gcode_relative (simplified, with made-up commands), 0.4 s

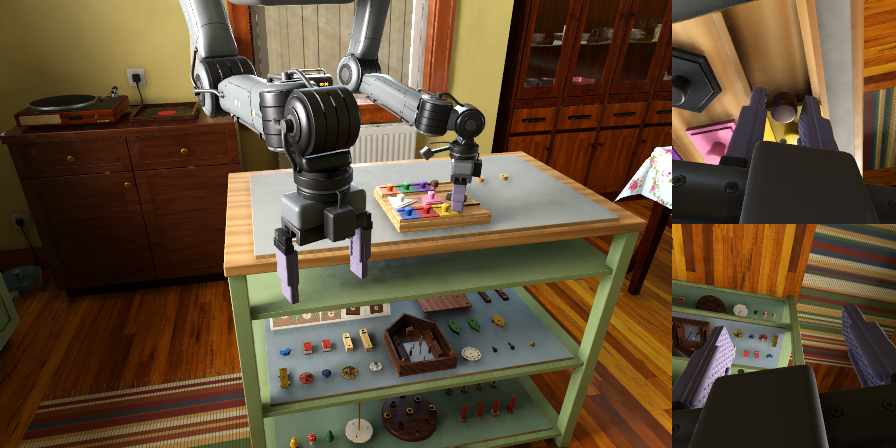R 596 -277 206, 0 0 -100, 0 -100 0, 94. L 301 282 63, 0 0 -100, 71 -71 0, 30. Base. Camera 1031 -529 542, -76 47 -45, 53 85 -1

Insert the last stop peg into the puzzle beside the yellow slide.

T2 G91 G1 X0.2 Y0.4 Z20.3 A0.0 B0.0 C0.0 S50.0
